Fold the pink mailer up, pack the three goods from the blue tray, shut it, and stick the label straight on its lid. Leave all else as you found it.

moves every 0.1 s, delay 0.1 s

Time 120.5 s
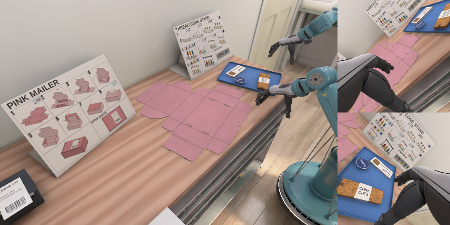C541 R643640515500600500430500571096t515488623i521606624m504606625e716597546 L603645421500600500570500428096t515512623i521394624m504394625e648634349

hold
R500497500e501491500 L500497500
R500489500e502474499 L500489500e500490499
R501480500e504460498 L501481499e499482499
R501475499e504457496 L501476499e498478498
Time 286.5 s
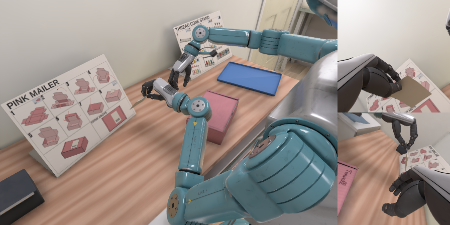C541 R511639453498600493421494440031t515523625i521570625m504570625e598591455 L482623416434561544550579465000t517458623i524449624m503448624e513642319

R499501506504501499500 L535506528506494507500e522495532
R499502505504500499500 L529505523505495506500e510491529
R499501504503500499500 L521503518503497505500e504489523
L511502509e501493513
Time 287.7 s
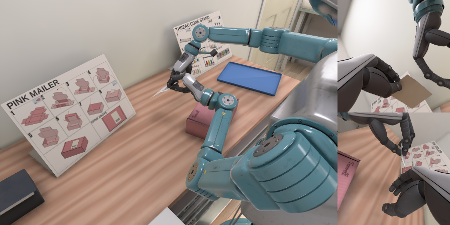C541 R514640456500600500420500440031t515523625i521570625m504570625e600590456 L503626431422547542541588478000t516458623i522449624m505448624e527638337

B470454502
L501500500 B468451503
B468451503
B469454502
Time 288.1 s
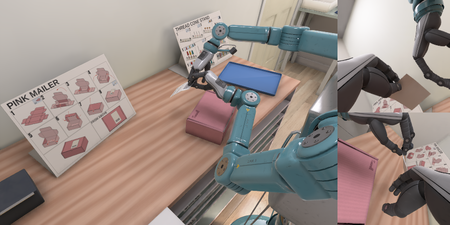C541 R536640461500600500420500439031t515523625i521570625m504570625e622590461 L525625436422546541541589478000t516458623i521448624m504448624e549638342

R499500500 B473461502
B480470502
B487480501
B495491500
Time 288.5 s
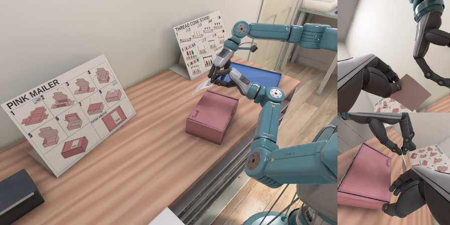C541 R556640466499600500421499439031t515523625i521570625m504570625e642590466 L546625440421546541541589479000t516458623i521448624m504448624e570638346

hold
hold
hold
hold
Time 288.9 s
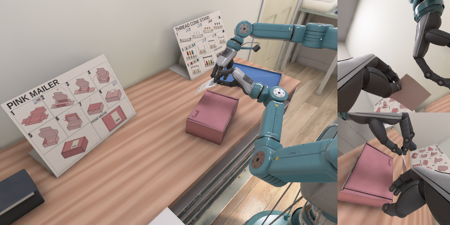C541 R557640466500600500421500439031t515523625i521570625m504570625e644590467 L547626441421547541541589479000t516458623i521448624m504448624e572638347

hold
hold
R498502499 L503512498e494498499
R496503497 L506524497501500501500e490497500
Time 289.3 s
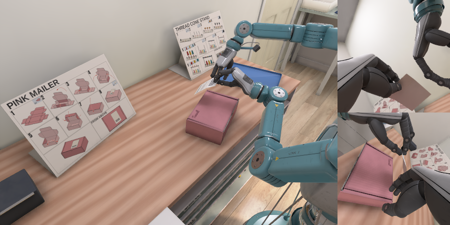C541 R558640466500600500421500439031t515523625i521570625m504570625e644590467 L548625441421546541541589479000t516458623i521448624m504448624e572638347

R495505494 L507530496502500504500e489496501
R493505491 L508531495502500505500e493496503
R491504488 L510528494502500504500e497497503
R488504485 L513524493502500502500e502499503
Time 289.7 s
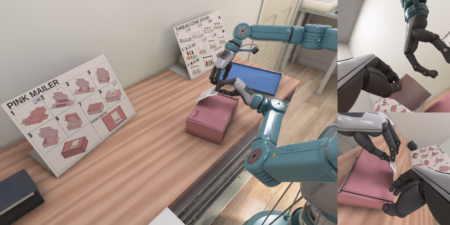C541 R555642463500600500421500439031t515523625i521570625m504570625e641591465 L551638439419541542536591481000t516458623i521448624m504448624e568636347

R484506480 L514520493500500500500e506502501
R482507476 L514516493499500498500e508504498
R481509471 L511511494498500497500
R482512469 L509507496498500496500t503478489m501508495
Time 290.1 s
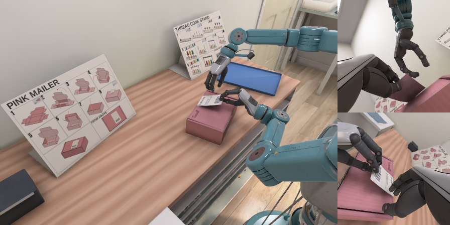C541 R549644454500600500421500439031t515523625i521570625m504570625e635592461 L557646436419541542536591481000t516458623i521448624m504448624e571637347

R485516473 L505504498498500497500
R489518479 L502502499499500498500
R495518488500500500500 L501500499
R498516495
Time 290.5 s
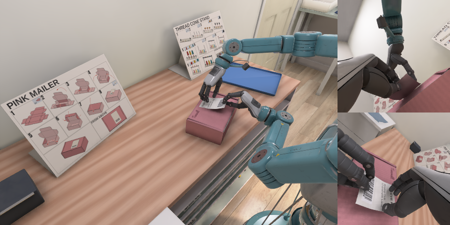C541 R543651444500600500421500439031t515523625i521570625m504570625e631596457 L559648435421545541540589480000t516458623i521448624m504449623e572638346

R500510500 L500500500
hold
hold
Rt503499500
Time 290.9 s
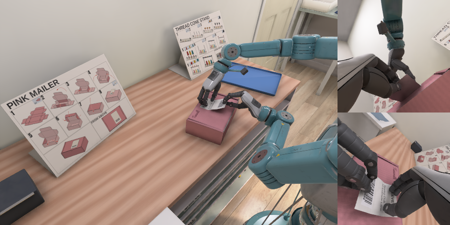C541 R542653443500600500421500439030t513525624i521570625m504570625e630597456 L559648435421545541540589480000t516458623i521448624m503448623e572638346

hold
Rt503498501
Rt504498501 L498500501
Rm499500501
hold
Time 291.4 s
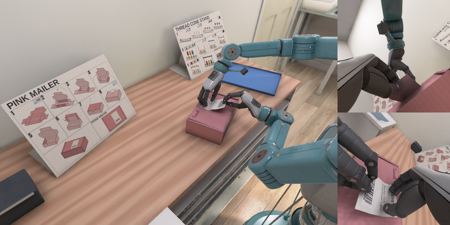C541 R542653443499600500421500439030t513525624i521570625m504570625e630597456 L559648435421545541540589480000t516458623i521448624m503448623e572638346

R502506500t505498501
hold
Rm500501500 Lt501489496i499507497m501504498
Rt506498501 Lt501500500i500501500m500501500
Lt500501500i500499500m500499500
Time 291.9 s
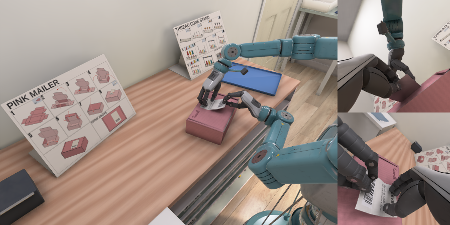C541 R542653443499600501421500439030t514525624i521570625m504570625e630597456 L559648435421545541540589480000t516459623i521448625m504448624e572638346

Rm500501500 Lt500501500i500498500m500498500
Rt506497500 Lt500501500i500498500m500498500
Lt500502500i500497500m500497500
Rm500501501 Lt500508500i500493500m500494500
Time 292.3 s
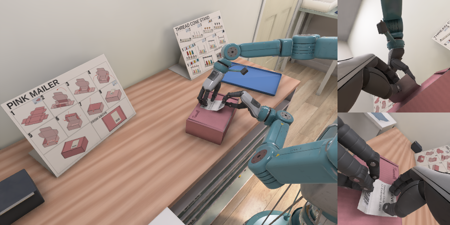C541 R542653443500600501421500439030t514524624i521570625m504570625e630597456 L558648435421545541540589480000t516460623i521445625m504445624e572638346

Rt506497501 Lt500510501m500493501
Lt499509500i500495500
Lt499507501i500497501
Ri500501500m501502501 Lt499504500
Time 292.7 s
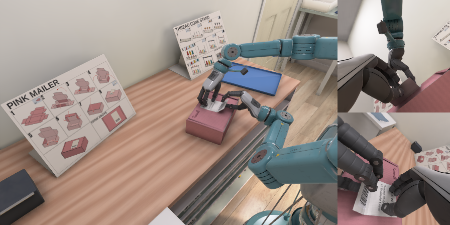C541 R542653443499600500421500439031t518523625i521569625m504569625e630597456 L558648435421545541540589480018t515471624i521439625m504439625e572638346

Rt501499500 Lt499501500
Rt500499500 Lt499499500
Rt499499500 Lt499497500
Rt498500500
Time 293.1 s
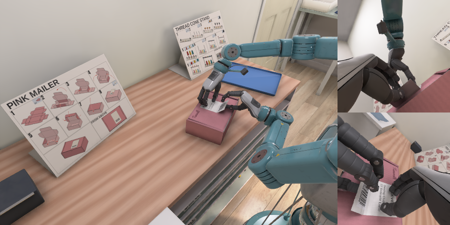C541 R542653443499600500421499439032t519522625i521570625m504569625e630597456 L559648435421545541540589480021t515474625i521437626m504438625e572638346

L501500500499500499500t500496500
Rt497500500m500503501 L501500500498500498500t500496499m501499500
L501499499498500497500t500496499
Rt496501500 L501499499499500497500t500495499
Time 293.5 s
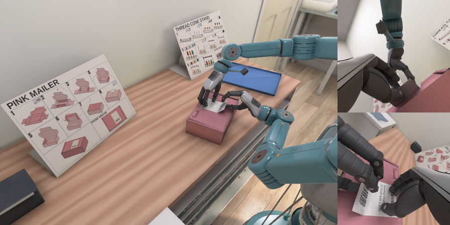C541 R542653443499600500421499439032t518522625i521570625m504570625e630597457 L559648435422548540542588478020t515472625i521437626m504438625e572638346

Rt496501500 L501498499499500497500
Rt496501500 L502498500498500496500t499494499e497498502
Rt496501500 L502498500498500496500
L502498499498500497500e495496503
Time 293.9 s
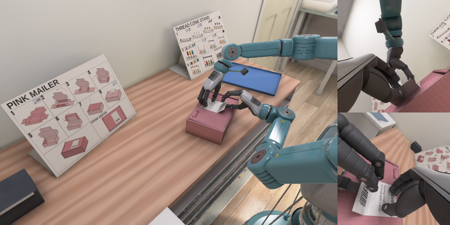C541 R542653443499600500421499439032t516523625i521570625m504570625e630597457 L559648435424553539547585476018t515470625i521437626m505437625e571638346

Rm499503502 L502499499498500497500t500497499e495496503
Ri501501501 L500500500498500497500t500501500
L500500500498500497500
Rt498501499 L500500500499500497500
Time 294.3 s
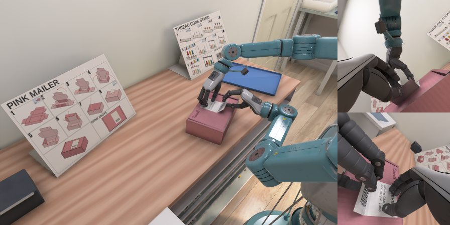C541 R543653443499600500421499439031t514524625i521570626m504570625e630597457 L560647434427557538550582474016t514468624i521437626m505437625e569637347

Ri500501500m500503501 L500500500498500496500t501501500
Rt500501499 L500500500498500496500
Rt502500500 L500500500498500497500
hold
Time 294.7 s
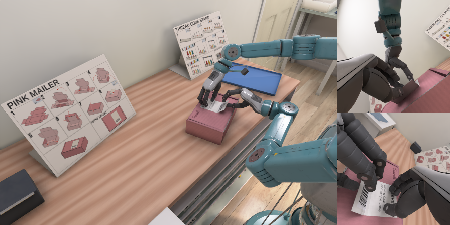C541 R543653443499600500421499439030t513525624i521570625m504569625e631597457 L560647434430561536554579472017t515469624i521437626m505437625e569637347

L500500500
hold
hold
Rm500504501 L501500500
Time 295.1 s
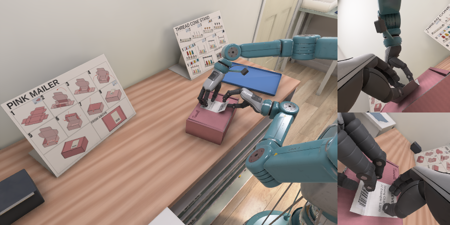C541 R543653443499600500421499439030t515524624i521570625m504570625e631597457 L561647434430562536555579471017t515469624i521437626m505437625e569637347

L502500499
Ri499501500 L504500498
L505499497
Ri499500500 L506499497
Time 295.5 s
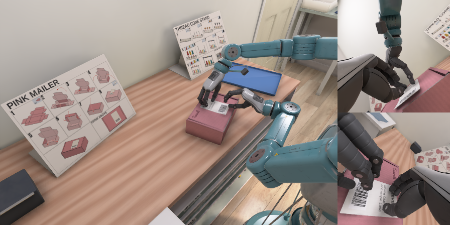C541 R543653443499600500421499439031t515524624i521570625m504570625e631597457 L562647433430562536555579472017t515469624i521437626m505437625e570637346

Rt501499500m501503502 L507499496
Rt501499501 L510499495
L510499494
L502499491498502498500
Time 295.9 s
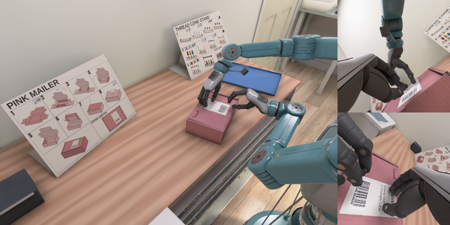C541 R542653443499600500421499439031t515524624i521570625m505570625e631597457 L566646431430562536555579471017t515469624i521437626m505437625e572638346

L492499487496506495500e480501484
Rt500499500i501500500 L484499482494509492500e470500475
L481499478492511491500e467499469
Rm499504502 L480499476492511490500e467496466
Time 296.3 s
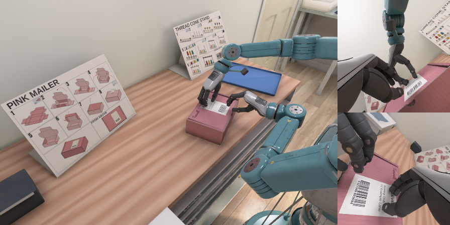C541 R542653443499600500421499439031t515524625i521570625m505570625e630597457 L562646425439570538558572461017t515469624i521437626m505437625e565639339

L480499476492511490500
L480499477491511491500
Rt500499500 L481499477491511491500
L481499478492511491500
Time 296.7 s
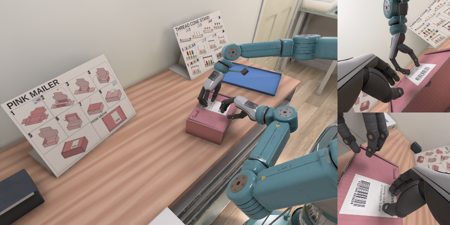C541 R542653443499600500421499439031t515524624i521570625m504570625e631597457 L555646414457582537559557443017t515469624i521437626m505437625e551636324

L483499480493510491500e473480469
L486499484495508493500
Rt500499500 L489499488496506495500
Ri499500500 L494500494497503497500
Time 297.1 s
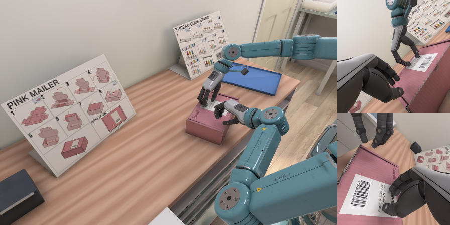C541 R542653443499600500421499439031t515524624i521570625m504570625e631597457 L549646405473590534556544429017t515469624i521437626m505437625e539627309

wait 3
Ri501500500
L499501501
L499502501
Rm500505502
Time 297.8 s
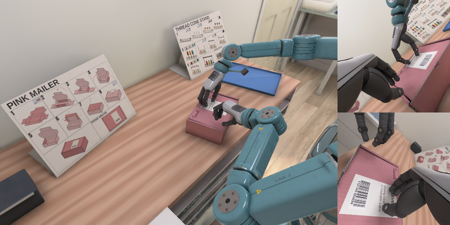C541 R542653443499600500421499439031t515524624i521570625m504570625e631597457 L548646405474591533556542428017t515469624i521437626m505437625e538627308

hold
hold
R507498499
R512492496
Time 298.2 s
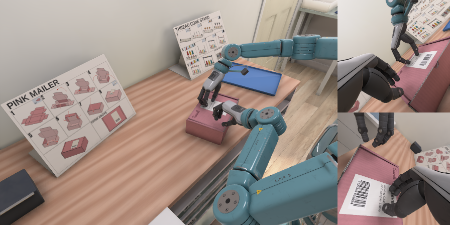C541 R543653443499600500421499439032t515523624i522570625m504572626e632597457 L548646405474591533556542429017t515469624i521437626m505437625e539627308

R517494492
R519500490t500501500m500497499e518497512
R514508493m500496498
R505510497
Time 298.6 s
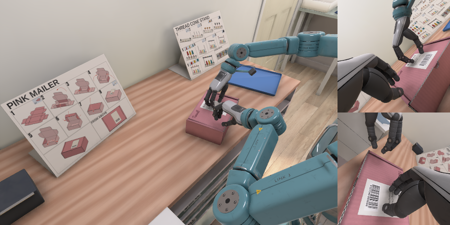C541 R550653440499600500421500439032t515524624i522570625m504572626e638596462 L548646405474591533556542429017t515469624i521437626m505437625e539627308

R501508499
R501504500
R505497498
R511492495i499500500
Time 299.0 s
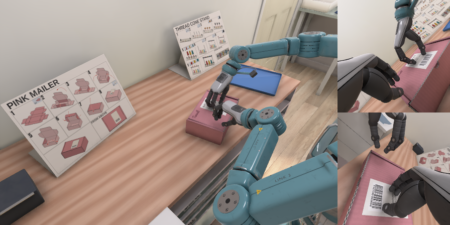C541 R551654439499600500421500439031t515524624i521570625m504570625e638597462 L548646405474591533556542429017t515469624i521437626m505437625e539627308

R516493492
R519501490
R513508493
R504510498i501500500
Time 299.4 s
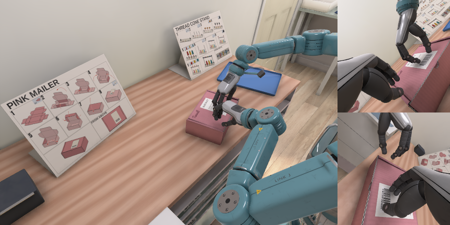C541 R557653436500600500421500439031t515524624i521570625m504570625e644596465 L548646405474591533556542429017t515469624i521437626m505437625e539627308

R500508500
hold
hold
R500496500t500497500i500504501m500504501 L496498498499501499500t500504500i500497499m500497500
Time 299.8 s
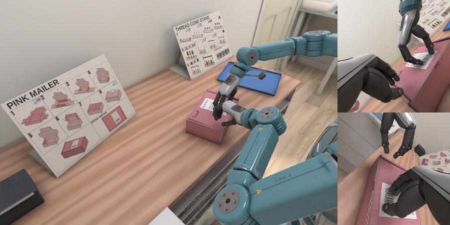C541 R558654435499600500421500439030t515524624i521569625m504570625e645597465 L548646405474591533556542429017t515469624i521437626m505437625e539627308

R501486501t500490500i500511500m500511501 L492496496498501498500t500509500i500491499m500491500
R502475504500501500500t500485500i500515500m500515500 L489494494497501498500t500514500i500486500m500486500
R505471509500503500500t500483500i500516500m500516500e508483508 L487494492497502498500t500517500i500483500m500485500
R510476518499505501500t500483500i500516500m500516500e516485510 L486493492497502498500t500518500i500483500m500483500
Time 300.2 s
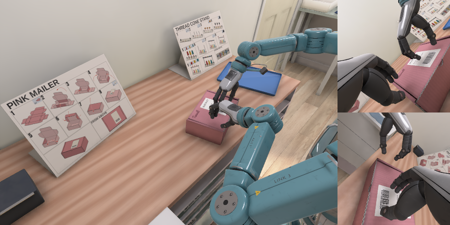C541 R558647437500600500420500440054t515513625i521582626m504582626e646595466 L545644403477592531555539426038t515479624i521426625m504426625e536624306

R514483524499506502500t500488500i500511500m500511500 L485492492496502497500t500518500i500483500m500482500
R517489528499507502500 L486492492496502497500t500515500i500486500m500485500
R518492530499508501500 L485493492496501498500t500509500
R518493530499509501500t500499500 L485494492496501498500
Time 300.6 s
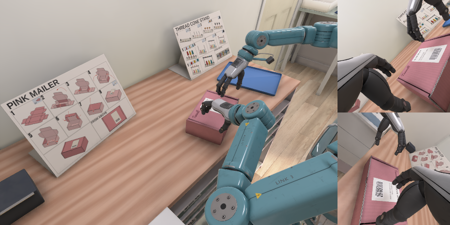C541 R564640447497600499415497448082t515498625i522595626m504595626e654590471 L539641399481595527555533423080t515500624i522406625m504406625e532618301

R518493529499509502500 L485493492497502498500
R518493529499508502500 L486493492497502497500
R518494529499508502500 L486493492496501497500
R516494528499508501500e521494503 L486493493496501498500
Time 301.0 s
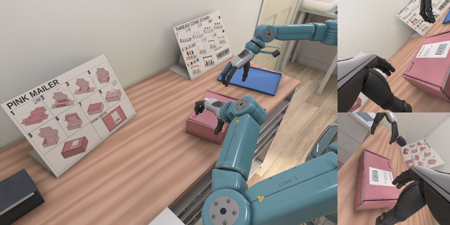C541 R572637460494600498409494459083t515498625i522595626m504596626e666589473 L533639395485596522554527420084t515502624i522404625m504404625e529612297

R515494526499507501500e519495502 L488494494497501498500
R512495521500505501500e515496501 L490495494498501498500
R510497516500504501500 L492496495498501499500
R505498509
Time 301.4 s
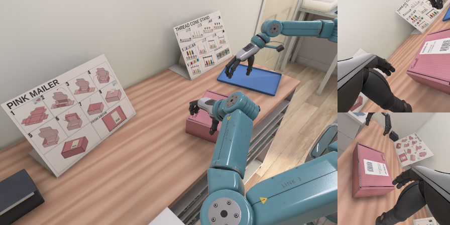C541 R578634471492600498405492469083t515498625i522595626m504596626e675587474 L528636392488598518553521418084t515502624i522404625m504404625e527606293

R502500503500501500500
L500500500
hold
hold
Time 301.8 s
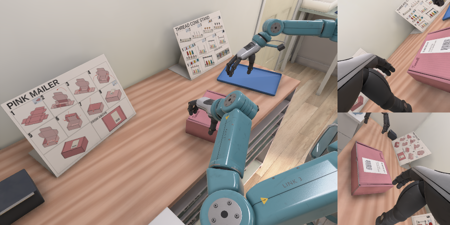C541 R579634472492600498405492469083t515498625i521595626m504596626e675587474 L527636392488598518553521418084t515502624i522404625m504404625e527606293

hold
R499500500
hold
R499500500
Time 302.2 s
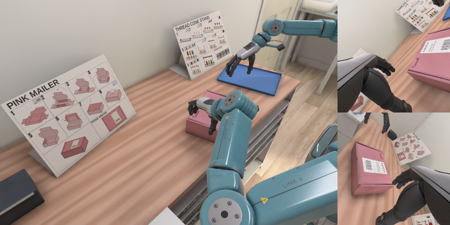C541 R578634471492600498405492469083t515498625i521595626m504596626e675587474 L527636392488598518553521418084t515502624i522404625m504404625e527606293

hold
hold
hold
hold
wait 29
done
